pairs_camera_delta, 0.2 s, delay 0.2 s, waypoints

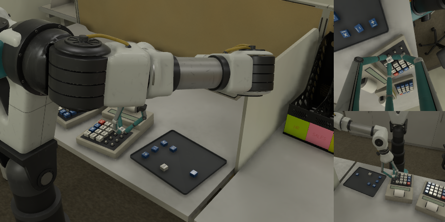R -149 59 1281, -25 73 64, -96 -24 -12, 19, tips 0 -16 200, 13 8 199, -15 8 199. Camera 821, 1 -84 -55

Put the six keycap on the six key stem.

position x=-22 y=+1 z=+17 rotation rx=+1.7 ry=-2.3 rz=+0.2 grip=-14 thumb thumb_x=+0 thumb_y=+4 thumb_z=-1 index index_x=-3 index_y=-2 index_z=-1 middle middle_x=+4 middle_y=-4 middle_z=-2
